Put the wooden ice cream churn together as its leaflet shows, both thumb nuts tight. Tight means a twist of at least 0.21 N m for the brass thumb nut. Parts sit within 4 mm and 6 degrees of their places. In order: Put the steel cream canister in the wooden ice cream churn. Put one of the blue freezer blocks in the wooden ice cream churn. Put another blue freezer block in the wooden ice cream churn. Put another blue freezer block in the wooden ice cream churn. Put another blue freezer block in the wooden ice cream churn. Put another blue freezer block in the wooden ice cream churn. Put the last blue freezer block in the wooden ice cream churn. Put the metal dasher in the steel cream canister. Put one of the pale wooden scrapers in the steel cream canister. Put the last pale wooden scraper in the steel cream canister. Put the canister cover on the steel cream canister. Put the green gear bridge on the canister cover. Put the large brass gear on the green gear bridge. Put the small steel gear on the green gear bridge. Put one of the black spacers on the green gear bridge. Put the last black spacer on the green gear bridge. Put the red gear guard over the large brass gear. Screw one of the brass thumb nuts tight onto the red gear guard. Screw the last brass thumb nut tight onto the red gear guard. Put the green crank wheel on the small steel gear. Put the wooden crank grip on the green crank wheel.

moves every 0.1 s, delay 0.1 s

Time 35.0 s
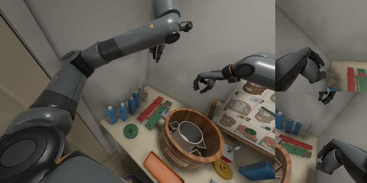C542 R586583349499600501452499588013t517532623i525561625m506561624r487541566e624535242 L527549375500600502501502400017t516470623i525436625m506436624r487460567e445539334

R500474500e500477500 L500474500e501476500
R500478500e500478500 L500478500e500478500
R500479500e500478500 L500479500e500478500
R500479500e500478500 L500479500e500478500
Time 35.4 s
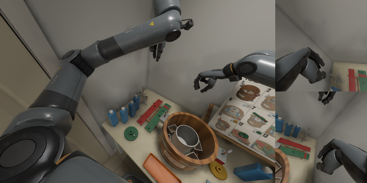C542 R586583349499600500452499588013t517532623i525561625m506561624r487541566e624535243 L527548375500600502501502400017t516470623i525436625m506436624r487460567e445539334

R500478500e500478500 L499478500e500478500
R500478500e500478500 L499478500e500479500
R499478500e500478500 L500478499e500478500
R499478500e500478500 L500478499e500478500
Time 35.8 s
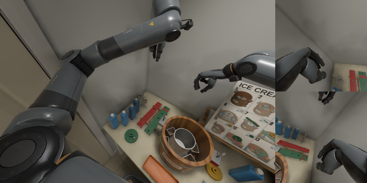C542 R586582349499600501452499588013t517532623i525561625m506561624r487541566e624535243 L526548375500600502501502400017t516470623i525436625m506436624r487460567e445539334

R500479499e500479500 L500479500e500479500
R500483499e500481500 L500483500e499481500
R500489500e500484500 L500489500e498485500
hold
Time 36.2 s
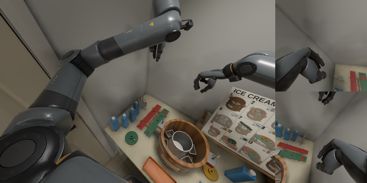C542 R586583349500600501452499588013t517532623i525561625m506561624r487541566e624535243 L527549375500600502501502400017t516470623i525436625m506436624r487460567e444540334

hold
hold
hold
hold
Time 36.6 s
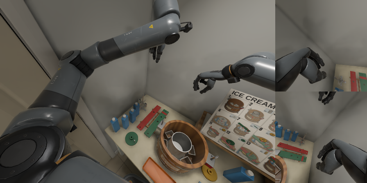C542 R586584349499600500452499588013t517532623i525561625m506561624r487541566e624536242 L526550375500600502501502400017t516470623i525436625m506436624r487460567e444541334

B499500500
B493500500
B481500500
B467500500
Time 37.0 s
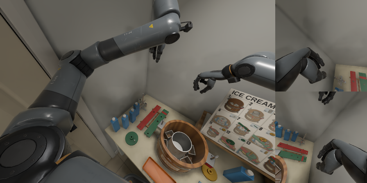C542 R586584349499600500452500588013t517532623i525561625m506561624r487541566e623536240 L526550375500600502501502400017t516470623i525436625m506436624r487460567e443541332

B455500500
B447500499
B442500499
B440500499
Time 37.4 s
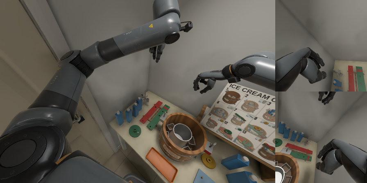C542 R586584349499600500452499588013t517532623i525561625m506561624r487541566e623536239 L526550375500600502501502400017t516470623i525436625m506436624r487460567e443541331

B441500500
B447500500
B455500500
B466500500
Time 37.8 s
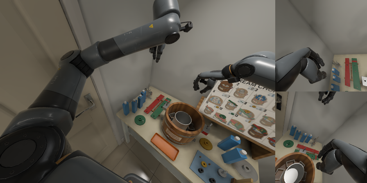C542 R586584349500600501452499588013t517532623i525561625m506561624r487541566e623536241 L527550375500600502501502400017t516470623i525436625m506436624r487460567e444541333

B478500500
hold
hold
hold
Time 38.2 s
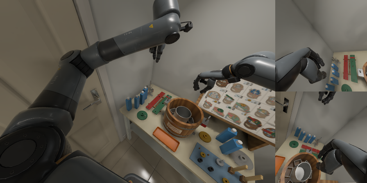C542 R586583349500600501452499588013t517532623i525561625m506561624r487541566e624536243 L527549375501600502501502400017t516470623i525436625m506436624r487460567e445541335

hold
hold
hold
hold
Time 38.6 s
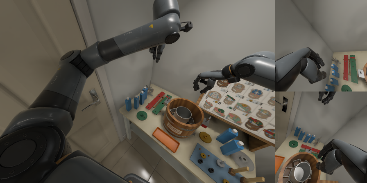C542 R586584349499600500452499588013t517532623i525561625m506561624r487541566e624536243 L527550375500600502501502400017t516470623i525436625m506436624r487460567e444541334

hold
hold
hold
R501501499
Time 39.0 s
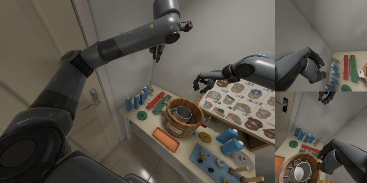C542 R586584349499600500452499588013t517532623i525561625m506561624r487541566e624536242 L527550375500600502501502400017t516470623i525436625m506436624r487460567e444541334

R504505498500501501500
R509509498501502502500e503509496
R513513498501503503500e505516492
R517517497501504504500e505517492
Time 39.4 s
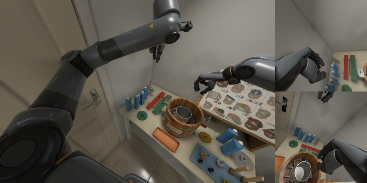C542 R589587349497600501454498589013t517532623i525561625m506561624r487541566e625540241 L527550375500600502501502400017t516470623i525436625m506436624r487460567e445541334

R521520496501505504500e505518489
R524522494501506503500e505520487
R526525491500507503500e505523483
R530528488501507503500e505523481
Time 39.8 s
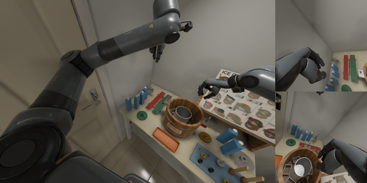C542 R598596347492600503461495592013t517532623i525561625m506561624r487541566e628549235 L527550375500600502501502400017t516470623i525436625m506436624r487460567e444541334

R534530485501508503500e503521477 Le501500500
R536531481500509502500e502520476
R537532478500509501500e501520473
R539532474500509500500e500517473
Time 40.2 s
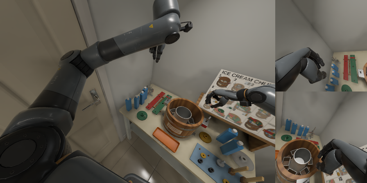C542 R613610340489599504474493596013t517532623i525561625m506561624r487541566e629559224 L527550375500600502501502400017t516470623i525436625m506436624r487460567e444541334

R539531471499510499500e499514473
R538529470498509498500e498510474
R536527468498508498500e497509474
R533525467498508497500e496508474
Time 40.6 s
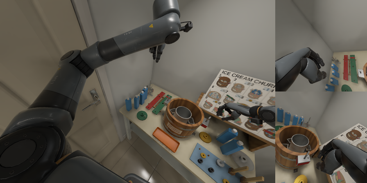C542 R630623327491599504487494599013t517532623i525561625m506561624r487541566e628563212 L527550375500600502501502400017t516470623i525436625m506436624r487460567e444541334

R531522467498507496500e496503476
R528518469498506497500e496501479
R523516472498506497500e496502482
R519513476498505497500e496501484
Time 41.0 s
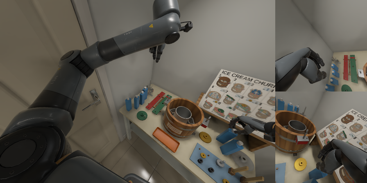C542 R644632313496600503498497600013t517532623i525561625m506561624r487541566e626564202 L527550375500600502501502400017t516470623i525436625m506436624r487460567e444541334

R516510480498503497500e497499488
R512507485498502498500e498499492
R507504490498502499500e499500496
R503502495499501499500
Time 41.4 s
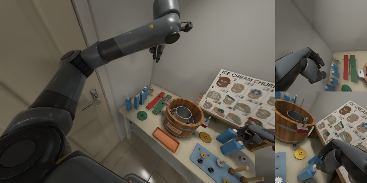C542 R650636305499600500502500600013t517532623i525561625m506561624r487541566e625564198 L527550375500600502501502400017t516470623i525436625m506436624r487460567e444541334

R501501499
hold
hold
hold
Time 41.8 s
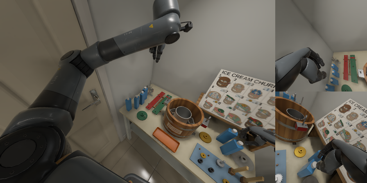C542 R651636304500600500503500600013t517532623i525561625m506561624r487541566e625564198 L527550375500600502501502400017t516470623i525436625m506436624r487460567e444541334

Rt500494501i501506500m500506500
R499499499t500489501i501511500m500511500
Ri501510500
Rt500494500
R500500500
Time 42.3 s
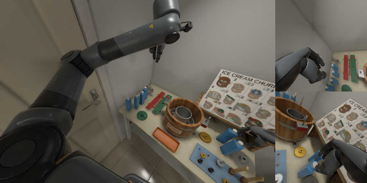C542 R651636304500600500503500600034t517522624i526572625m506572625r487541566e625564198 L527550375500600502501502400017t516470623i525436625m506436624r487460567e444541334

hold
R500502500
R500510498
R499518496
R499520497
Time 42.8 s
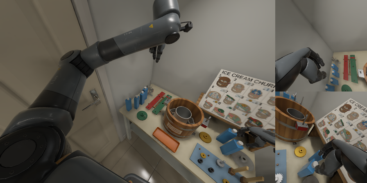C542 R651639303500600500503500600034t517522624i526572625m506572625r487541566e625566198 L527550375500600502501502400017t516470623i525436625m506436624r487460567e444541334

R500516499t500504500i500497500m500497500
R500509500t500506500i499495500m500495500
Ri499495500
Rt500505500i499495500m500495500
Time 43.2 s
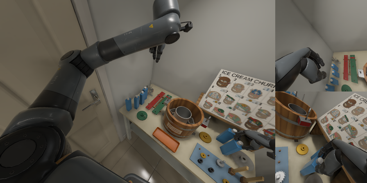C542 R650645303500600500503500600027t517526624i526569625m506569625r487541566e624569198 L527550375500600502501502400017t516470623i525436625m506436624r487460567e444541334

Rt500504500i499494500m500495500
Rt500504500i499494500m500495500
Rt500505500i499494500m500495500
Rt500500499i500499500m500495500
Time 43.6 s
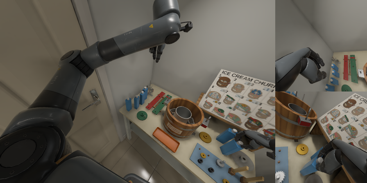C542 R650645303500600500503500600017t517530624i525563625m506563625r487541566e624569198 L527550375500600502501502400017t516470623i525436625m506436624r487460567e444541334

Rm500495500
Rt501510497i499494498m500497498
Rt502519495i499490497m500495497r500500497
Rt502520495m500495497
Rm500494497
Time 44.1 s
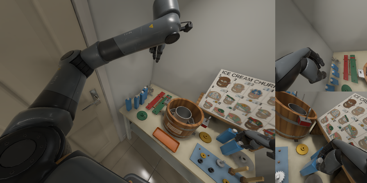C542 R650645303500600500503500600014t517531623i525561625m506561624r487541565e624569198 L527550375500600502501502400017t516470623i525436625m506436624r487460567e444541334

Rt502516495i499490497m500493497r500500497
R500498500
R500491500r500500497
R500481500
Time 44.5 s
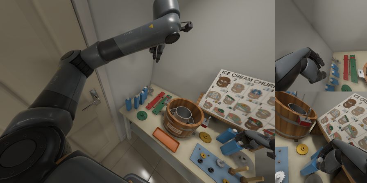C542 R650644303500600500503500600013t516532623i525562625m506561624r487541561e624568198 L526550375500600502501502400017t516470623i525436625m506436624r487460567e444541334

R500466500t502518494i499488496m500492496r500500497
R499452500t503521493i499487496m500491496
R499442500t503523492i499486495m500490495r500501497
R500437500
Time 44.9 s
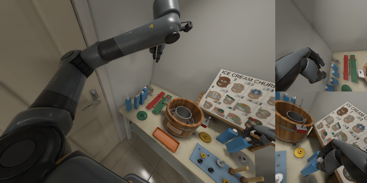C542 R651625303500600500503500600013t516532623i525562625m506561624r487541558e625556196 L527550375500600502501502400017t516470623i525436625m506436624r487460567e444541334

R500435502e497457500
R498435505r500501499e496463502
R497435511
R496438517
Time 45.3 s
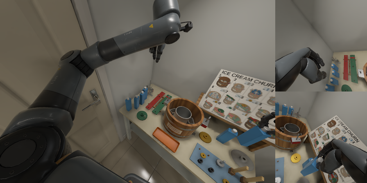C542 R650597305500600500503500600013t516532623i525561625m506561624r487542557e624541197 L527550375500600502501502400017t516470623i525436625m506436624r487460567e444541334

R494448526e511527524
R492460535e513535538
R486477544500499501500e511529547
R479488551
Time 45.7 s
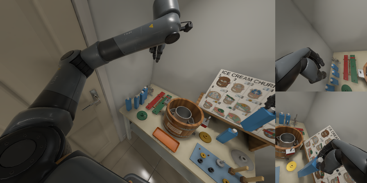C542 R646579320499600499503501600013t516532623i525561625m506561624r486542556e628553212 L526549375500600502501502400017t516470623i525436625m506436624r487460567e444541334

R468494553
R459497550
R451498541
R447498533501499499500
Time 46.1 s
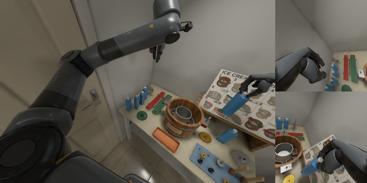C542 R629578341499600499502501600013t516532623i525561625m506561624r486542556e628559232 L527550375500600502501502400017t516470623i525436625m506436624r487460567e444541334

R449498525
R455500518
R466507511
R478517506
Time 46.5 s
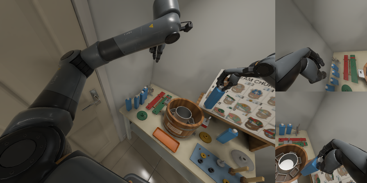C542 R610580350500600499501501600013t516532623i525561625m506561624r486542556e625562242 L527550375500600502501502400017t516470623i525436625m506436624r487460567e445541334

R489534503
R496549501501500500500
R499559500e499520488
R500561499
